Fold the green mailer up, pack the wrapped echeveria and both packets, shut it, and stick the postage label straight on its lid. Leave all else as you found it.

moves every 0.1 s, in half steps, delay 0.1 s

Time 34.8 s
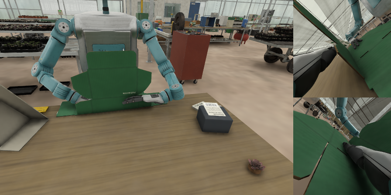C530 R434630429537593500593463502033t556603575i527645595m505656599e341586472 L493616415448584487582553521028t551394574i527357597m504347602e534582493

Rt500501499i498489511 L491520541t508503499
Ri498488512m500486514 L494522533
Rt501500499m500485515 L495518522t508503500
Rm500484515 Lt507503501
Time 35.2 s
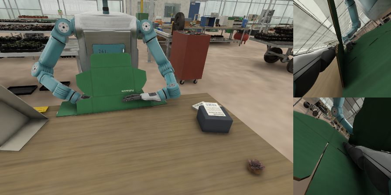C530 R434630429537593500593463502031t556603575i527644596m504655600e341586472 L490619424448584487582554521028t553395572i527357597m504347602e535586501

Rt501500500 Lt507503501
Rt499501500i499488512m500483515 Lt504503502
Ri499487512m500482516
Rt500500499
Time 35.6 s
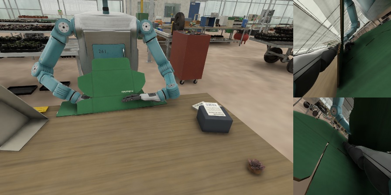C530 R434630429537593500593463502031t558603574i527644596m504655600e341586472 L490620425448584487582554521029t557396573i527357597m504347602e535586503

Rt499500500m500482516 L503498490
Rm500482516 L508490473
Ri498487512m500481517 L512484453t503502501
L518482436498498500500t499500501
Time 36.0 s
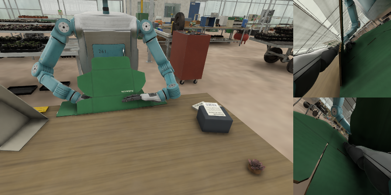C530 R434630429537593500593463502030t556604574i527643597m504654601e341586472 L491619423448584487582554521031t559397574i527357597m504347602e535586500

Ri498487512 L525490429498494498500
L533502430497488496500t498499501
Rm500481517 L549510450497484496500t501500500
Ri498487513 L571508481497480496500t499499500
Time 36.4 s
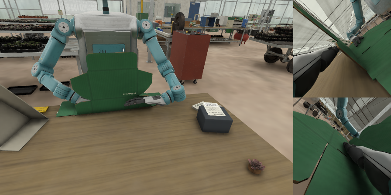C530 R434630429537593500593463502030t555604574i527643597m504654601e341586472 L496617409449585484581553523031t558397575i527357597m504347602e533581488

L588506505497476494500t498499499
L592506518495474493500
Ri499488512 L590506520497476496500
L590506520497476496500e536494547
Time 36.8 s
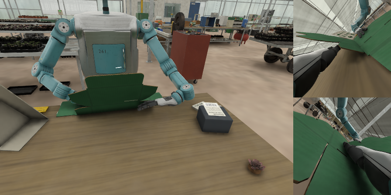C530 R434630429538593500593462502030t555604574i526643597m504653602e341586472 L511618407455586475579551533030t556397575i527357597m504347602e538580493

Ri499488511m501481517 L583504517497478494500
L569504515499482496500
L546502516503488494500
L521502525509494489500
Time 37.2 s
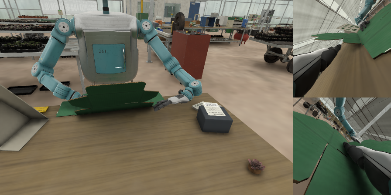C530 R434630429538593500593462502029t555604574i527643598m504653602e341586472 L531619412463586466574550546030t556396574i527357597m504347602e544579501

L505500537516498484500
L502500551523500479500
R490530503i498489510 L503502557525500477500
L503502559527498475500
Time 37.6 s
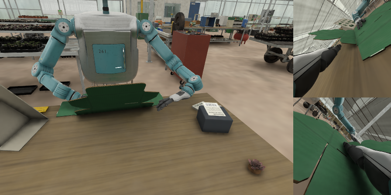C530 R434630429538593500593462502030t555604574i527643597m505653602e341586472 L534619420474593475577536553030t556396574i527357597m504347602e549577510

L495502552527498477500
L483504538523500481500
L467506520516500488500
L458508501
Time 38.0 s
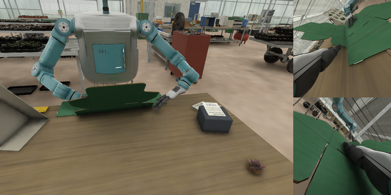C530 R434630429538593500593462502030t555604574i527643597m504654602e341586472 L534620432491599492581512558030t556396574i527357597m504347602e555572517

L463506505502502498500
L480500528500504500500i500499500
L490490545500506502500
L488478545500510502500i500500501
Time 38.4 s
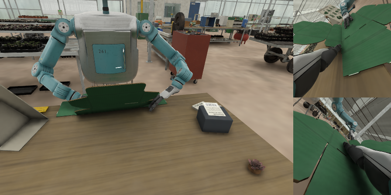C530 R434630429538593500593462502030t555604574i527643597m505654602e341586472 L527621434494600495581508558030t556396574i527357597m504347602e555572519

L479470536500512500500i501500500
Ri498490511 L466470528502510500500
L457474519502510500500i501500500
L451480508500510500500
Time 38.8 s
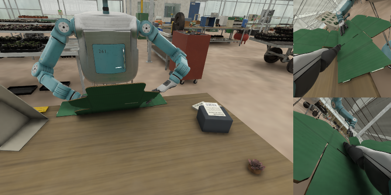C530 R434630429538593500593462502030t555604574i527643597m504654602e341586472 L523615443493600495585508552029t556396574i526358599m504347602e558568525

Ri498490510 L448486497500510500500
L447492489500512502500i502498497
Ri499491509m500480518 L448500479500512502500i501498497m501499499
Ri499490509 L451508472500512500500i500498497
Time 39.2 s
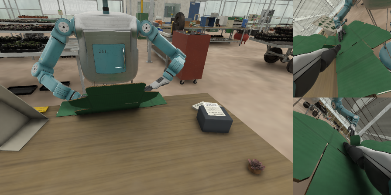C530 R434630429538593500593462502030t555604574i527644597m504654602e341586472 L512612444493600496589508546029t556396574i527357598m503348603e557570522

Ri499491509 L456514464500510500500i500499498m501498498
Ri499490509 L465520459500510500500i500498497m501500499
Ri498489510 L473522460500508500500
L482522467i500497497
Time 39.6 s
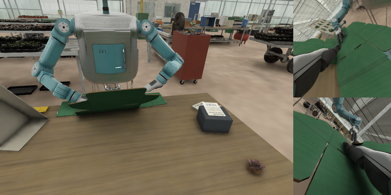C530 R434630429538593499593462502030t555604574i527644597m504654601e341586472 L503615437492600496592509539029t556396574i527359600m505346602e551576512

L489516476m500499499
Ri499489511 Lm499500500
Rm501480517 Li500498498m499500500
L500502498i500500499m499500500
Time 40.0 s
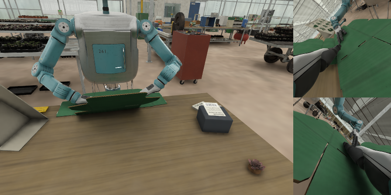C530 R434630429538593499593462502030t555604574i527643597m504654602e341586472 L500618432492600497593509537030t556396574i527356597m505346601e548578507

Li500499499
Rm501480517 Lm499500500
Li500499498
Ri498490510 L500502498i500499498
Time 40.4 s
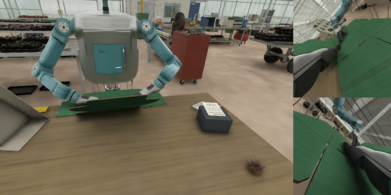C530 R434630429538593499593462502030t555604574i527643597m504654602e341586472 L500618432492600496593509537031t556396574i527356596m505346601e548578507

Li500500499m498500501
Rm500479518 Li500501501
hold
Lm499500500
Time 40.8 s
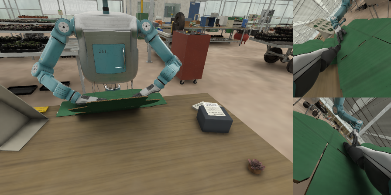C530 R434630429538593499593462502030t555604574i527643597m504654602e341586472 L500618432492600496593509537031t556396574i527356595m504346601e548578507

Lm499500500
L502500500
L510490513502498500500
L522480533502496500500
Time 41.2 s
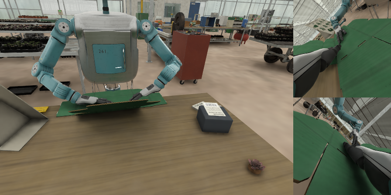C530 R434630429538593499593462502030t555604574i527643597m504654602e341586472 L500617433492600496592509537030t556396574i527357597m504346602e548578508

L536476553500494500500m500501500
L548476565m500501500
L560480568499496506500m501499498
R490526503 L568484565496494514500m501498497
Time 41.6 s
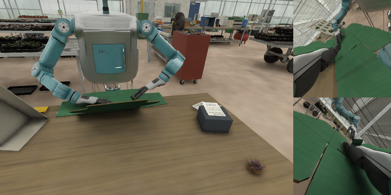C530 R434630429538593499593462502030t555604574i527643597m504654602e341586472 L509612445492600496591509540029t556396574i527357597m504349605e555572519

R492514503 L574486556491492521500
R491498505502498516500i499490510m501479518 L569486541486492528500
R491480505 L544482518484492530500
R494468503 L512476500482492532500
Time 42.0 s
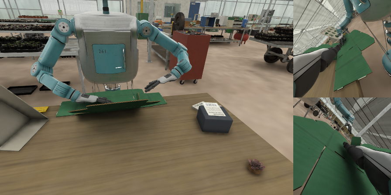C530 R434627429536593500593464503024t555604574i526638603m504648608e340585471 L523609455475596487586528544029t556396574i527357597m504349605e561561537

R500466486501494510500i501500500 L482470484482492532500
R504472466499488506500i501506494m501495504 L463466475482492532500
R508478453499484504500i501508493m500502499 L455464470482494532500
R508480451500484502500i501507493m499514489 L452464468482494532500
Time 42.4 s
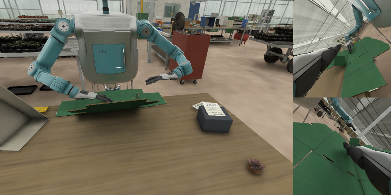C530 R434621425532595502595468508018t555604574i526638603m505635618e341583466 L517601451455585473574553542029t556396574i527357597m504349605e556568542

R508482457500488502500i500504495m499516486 L452464468482494532500
R506488469500490500500i500503496m499514487 L451466470482494530500
R504494482i500503497m500507492 L459472475483494526500
L468478480487494521500e471530492
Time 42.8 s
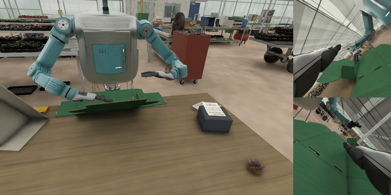C530 R435618417531595505594469517028t555604574i526642599m504652604e347581457 L507593444439569460558573537029t556396574i527357597m504349605e548578540

L481488488493498511500e487514494
Ri500501498 L493496495498500504500
Ri500500499 L500500500
Ri500499500
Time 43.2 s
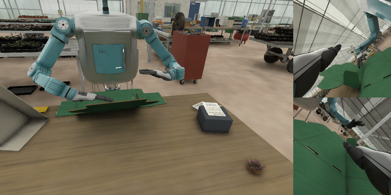C530 R436617417531595505594469517030t555604574i527644596m504653602e348581456 L503590441435562456552578534029t556396574i527357597m504349605e544582538

Ri500499501
hold
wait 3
B495500500
L500500502 B483501501
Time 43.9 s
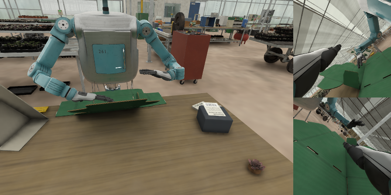C530 R436618417531595505594469516029t555604574i527643597m504653602e348581456 L503590442435562456552578534029t556396574i527357597m504349605e544582539

B468501502
R499496506500500500500 B456501503
B451501504
B454502504
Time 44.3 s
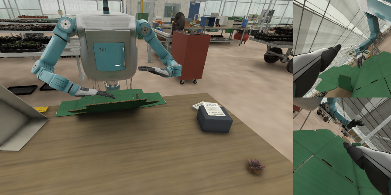C530 R433617432531595505594469517029t555604574i527643597m504653602e345581468 L501590457435562456551578535029t556396574i527357597m504349605e542582551

L500502498 B465501502
B482500501
hold
hold
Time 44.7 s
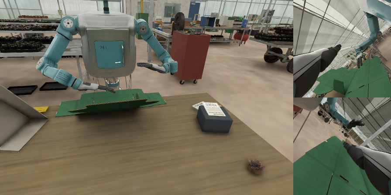C530 R431617445531595505593469518029t555604574i527643597m504653602e343581482 L498590471436562455551578535029t556396574i527357597m504349605e538582568

hold
hold
hold
hold
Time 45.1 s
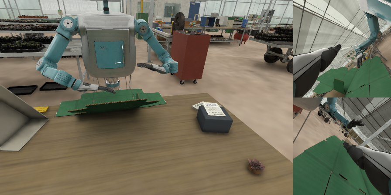C530 R431617444531595505593469518029t555604574i527643597m504653602e343581482 L499590470435562455551578535029t556396574i527357597m504349605e538582567

hold
Lt512509505i499505506m500498497
Lt523535522i497514514m500509508
Lt512565540i495529523m500529517
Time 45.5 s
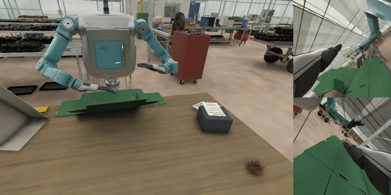C530 R431617444531595505593469518029t555604574i527643597m504653602e343581482 L499590470435562455551578535029t558398575i527358598m504349605e538582567

Lt476587545i496530520m500536517
Lt445583531m500533510
Lt451555512i499512506m500517502
Lt467526500m500508500
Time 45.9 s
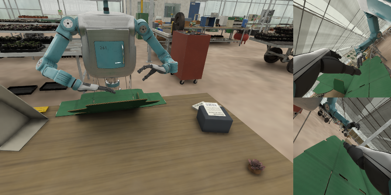C530 R431618444531595505593469518029t555604574i527643597m504653602e343581482 L499590470435562455551578535088t539493626i522391622m505389625e538582567

Lt486513497
Lt492506498
hold
hold
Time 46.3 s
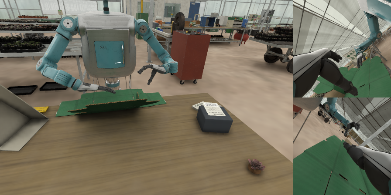C530 R431618444531595505593469518029t555604574i527643597m504653602e343581482 L499590470435562455551578535096t517511623i522394624m505394625e538582567

R503502476 L487502510495494505500
R506504450 L473506523491488511500
R509508429 L459510535484484514500
R511510417 L450512542482480516500
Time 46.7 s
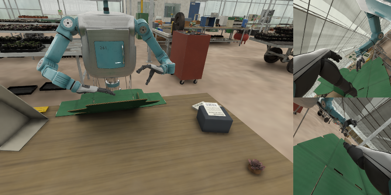C530 R432618437531595506593469518029t555604574i527643597m504653602e346581479 L495591473435557449545582534096t516512623i522394624m505394625e534584571

R511514413 L446514544482478518500
R510520421500498502500 L446514544479476520500
R506532450 L448512544479476520500
R503544480 L446514542481478520500e387498548
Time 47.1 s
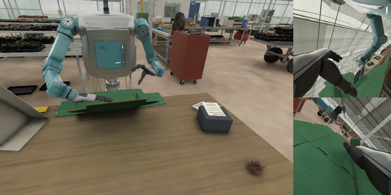C530 R434621421531595507593469518029t555604574i527643597m504653602e359577469 L485593480438542433530591529096t516512623i522394624m505394625e512589586

R501548496 L437526538482480518500e407490536
R500542500 L432540528484482516500e413492519
R500534500m500499501 L433558508489488511500e429506491
R498534502m499499502 L438568484
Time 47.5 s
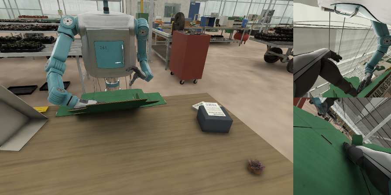C530 R434630419532595506593468519032t555604574i527646594m505657597e365577468 L471599488446522419512598518096t516512623i522394624m505394625e490588594

R500528502i500498503m499498503 L455552458
Rt499500501m499496505 L473528442
Ri500496506m499495507 L487510444502500500500
Ri500495507m499494508 L494498455
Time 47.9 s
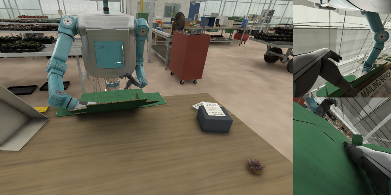C530 R434631419534594507592465518034t555605573i527648590m505659594e366578468 L462608479447520418511598517096t516512623i522394624m505394625e482593584

Rt500499502i500494508m499493509 L497482475504502499500e521506493
Rt500499503i499493509m499492510 L497468490507504495500e537498513
Rt501498503i499492509m499491511 L495454489513510490500
Ri499492509m499490512 L493446479522514485500t499499500
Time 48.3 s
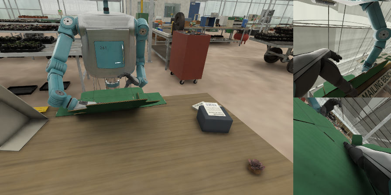C530 R435631419535593507592464518033t555605574i527648592m505658596e366578468 L461604474446525420514597521096t516514622i522394624m505394625e486594582

Ri500492509m499490512 L494444469527516481500t499497501
Ri499491510m499489513 L497446461525518479500
Ri499491510m499489513 L498452451523518481500t498494502
Rt501498504i499490511m499490511 L501460444520514482500
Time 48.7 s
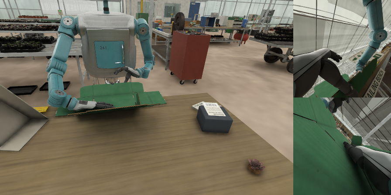C530 R435630418536593507591464518031t555605573i527646593m505656599e366577468 L459593469442547434531588535096t516516622i522394624m505394625e508594578

L506470438518510484500t498493502
Rt501498503i499489511m498489511 L508480437516506486500t498493502
Rt500498503 L510490435514502486500t498493502
Rt502498502i499490510m498488511 L511500433514500486500
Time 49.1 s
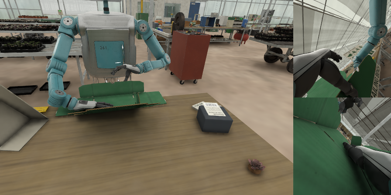C530 R435630418537593507591463518030t555604575i527644596m504654602e366578468 L460589457444562444544579543096t517515622i522394624m505394625e535586555

Rt502498502i500490510m499490509 L509512433514498488500t496492502
Rt502499501m499490509 L508520437514500488500t495492502
Rt500500499m500490509 L507526448511500489500
Rt501501498m500489509 L505526460507500493500t494494501
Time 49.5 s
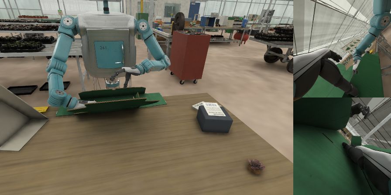C530 R435630418537593506591463518031t557602577i526643597m504654602e366578468 L462591445451572451551570551096t518511623i522394624m505394625e534586542

Rt499502498m500491507 L503518478504500497500t493495501
R494530503500500516500m500492507
Ri501490510m500491508 L501506494t493497500
Rm500491508
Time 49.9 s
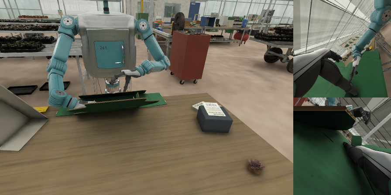C530 R435630419537593506591463518031t556604575i526644595m504655599e366578468 L463594442453574453552567553096t517509624i522394624m505394625e533586538

Lt492499499
Ri501489512m501490509
Rm501490510 L500502502496502501500t491499499
Ri501488513 L497492522491502505500
Ri501489512m501489511 L496484546489500511500t492499499
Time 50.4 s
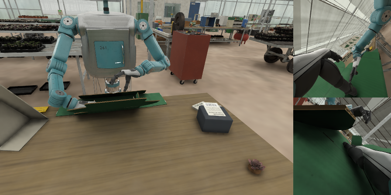C530 R435630418536593507591463518031t556604575i526645595m504655598e366578468 L462593443452573452552568552096t515510623i522394624m505394625e533586538

Rm501489512 L493480570484500516500t494500499
L494486582482500518500t498501499e526484580
Rm501488513 L498500580484500516500t500500499e511490586
Ri501488512 L503512573488498515500t502498500e465516602
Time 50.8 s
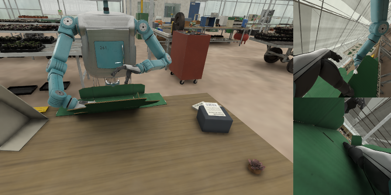C530 R435630418536593507591463518031t556604575i527645595m504655599e366578468 L461589457445562444544579544096t509509622i522394624m505394625e537585551

Rm500488513 L529518560491496511500t504501501e439524611
R494526503m500488513 L566522551493498507500t505503501e445510602
Rm500487513 L591524542498498504500t504504500
Ri501488511m500487514 L601526533502498500500
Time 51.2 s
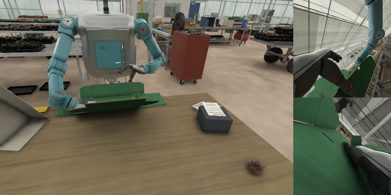C530 R435630418537593507591463518031t556604575i527644596m505655600e366578468 L470592469443555439538584539096t513510623i522394624m505394625e529587572

Ri500488511 L592530522
Ri500487511m500487514 L575536512t501501500
Rm500486514 L539540495
Ri500487512m500487513 L501538478e493514479
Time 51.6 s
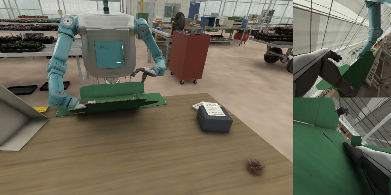C530 R436630418537593507591463518030t556604575i527643596m505654601e366578468 L487598473443555439538583540096t515512623i522394624m505394625e527585580

Ri500488511m500486514 L493522463502500498500e504512466
L512500455e517506458
L518488450504506499500
L511484445504514497500
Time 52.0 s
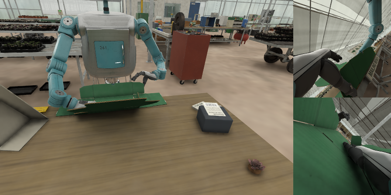C530 R436630418537593506591462518030t556604575i527643596m505654601e366578468 L488601466443556440539583541096t516512623i522394624m505394625e527587574

L499482443505518495500
Ri500489512 L487484444505520495500
L477486447505520495500t498499500
Ri500488513 L466488451505520493500
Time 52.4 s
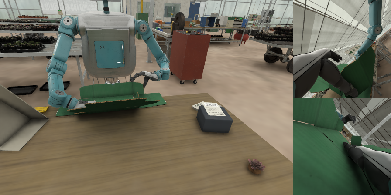C530 R435630418537593506591463518030t556604575i527644596m505654601e366578468 L486597455438560450547580537096t517513623i522394624m505394625e534587558

Rm499486513 L457492460505520495500
Ri500489511 L451496470505518495500t498497501
Ri499487512m499486513 L446498479503518494500t498497501e497494447
Ri499489511 L445500487503520494500
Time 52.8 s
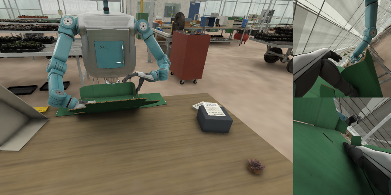C530 R435630418537593507591462518030t556604575i527644597m504654601e366578468 L477596448434565461556576533096t515514622i522394624m505394625e535586543

Ri500489511m500486513 L446504499502520496500t499497500
Ri500489510 L444508509500520498500t499497500
L449512518500520500500t500497500
L454512526500520500500
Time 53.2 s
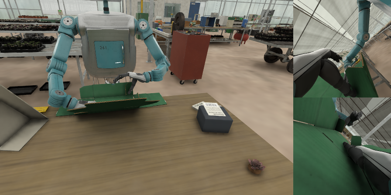C530 R436630418537593507591462518030t556604575i527643597m504654601e366578468 L465597449431567472562574525096t513512622i522394624m505394625e533585534

Ri500488511 L462514527500516500500t502497501
L473514525502512500500t502497501
Rm500485513 L484510516502508500500t503496501
Lt502498500
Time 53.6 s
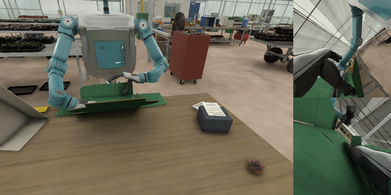C530 R436630418537593507591462518030t556604575i527643597m504654601e366578468 L458599455429567480565574518096t514509623i522394624m505394625e530587533

L500502500t503499500
Rm500486514
Rm500486513 Lt503500500
Rm500486514
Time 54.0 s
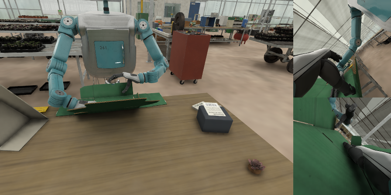C530 R436630418537593507591462518030t556604575i527643597m504654601e366578468 L458600456428567480565574517096t514507623i522394624m505394625e530587533

Rm500485514 Lt504500500
hold
hold
hold
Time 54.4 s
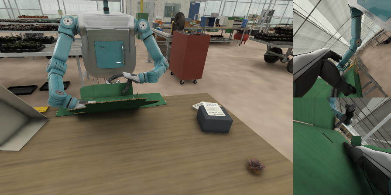C530 R436630418537593507591462518029t556604575i527643597m504654601e366578468 L458600456428567480565574517096t515507623i522394624m505394625e530587533

Ri500489511m500485515
hold
Lt504501500
Rm500485514
